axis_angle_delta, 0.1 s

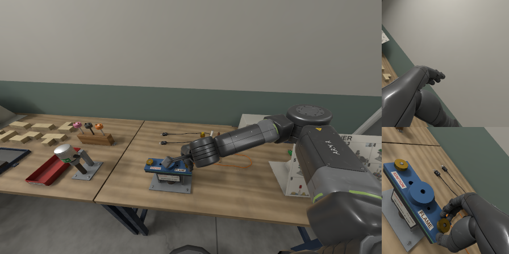R 394 -95 973, 0 0 -100, 100 7 0, 30, tips 14 24 124, 24 69 126, 5 69 124, -10 43 56, -22 42 51. L 332 185 1447, 70 -70 -8, -71 -68 -19, 96, tips 15 12 123, 21 -106 124, 4 -106 125, -13 -107 122, -28 -104 102. Base. Head -15 38. Camera 81 -22 1437, 75 -20 -63, -26 -97 0

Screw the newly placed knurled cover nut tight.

right position: 0.0 -0.1 0.0; rotation: 0.00 0.00 1.00 25.3; gripper: 3.1; thumb: 0.1 -0.1 0.0; middle: 0.0 0.0 0.0; ring: 0.0 -0.1 0.4; little: 0.1 -0.2 0.4
left position: 0.0 0.0 0.0; rotation: 0.48 0.16 0.86 0.1
base: 0.0 0.0 0.0
